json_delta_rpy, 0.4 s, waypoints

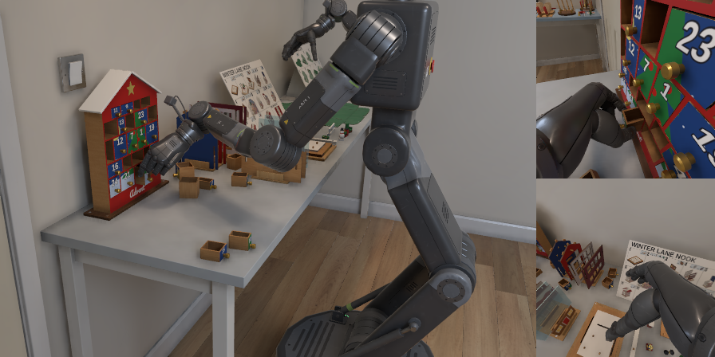R 382 -461 337, 0 50 -86, 100 0 0, 96, tips 15 -12 123, 21 106 124, 4 106 125, -13 107 122, -28 104 102. L 602 236 88, 61 0 -79, -1 -100 -1, 13, tips 15 -28 124, 15 -65 125, 6 -45 63, -10 -43 56, -22 -42 51. Base. Camera -179 1388 587, 32 -88 -35, -94 -35 3

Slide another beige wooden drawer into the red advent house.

{"right": {"position": {"x": -0.1, "y": -0.2, "z": -0.1}, "rotation": {"roll": 0.1, "pitch": 0.0, "yaw": 0.0}}, "left": {"position": {"x": 12.4, "y": -0.6, "z": 0.1}, "rotation": {"roll": -0.1, "pitch": 0.5, "yaw": 0.0}, "grip": 0.14, "thumb": {"thumb_x": 0.0, "thumb_y": 1.3, "thumb_z": 0.0}, "index": {"index_x": 0.0, "index_y": -1.2, "index_z": 0.0}, "ring": {"ring_x": -0.1, "ring_y": -0.3, "ring_z": -0.2}, "little": {"little_x": 0.4, "little_y": 0.0, "little_z": 0.0}}, "base": {"forward": 0.1, "left": 0.0, "turn_left": 0.0}}
